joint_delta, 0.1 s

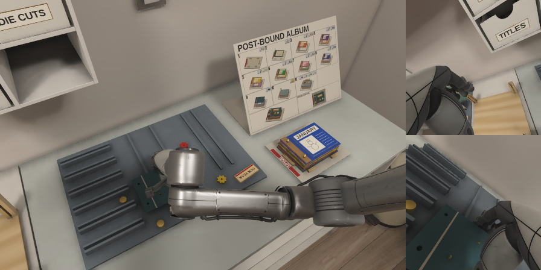R joints 18 12 -34 95 -14 -84 63, 621 -170 799, 3 -2 -100, 91 -41 3, 104, tips 8 -19 129, 25 113 134, 7 118 134, -12 111 131. L joints 64 64 -48 117 58 -85 63, 673 252 1166, 0 0 -100, -100 0 0, 104, tips 9 10 133, 25 -112 135, 7 -113 135, -11 -113 131. Torso joints 788. Base. Camera 280 118 1473, 40 -54 -74, -81 -59 0

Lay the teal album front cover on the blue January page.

R500499501498506499499499t500501500i500500500m500492502r500502500 B500500500
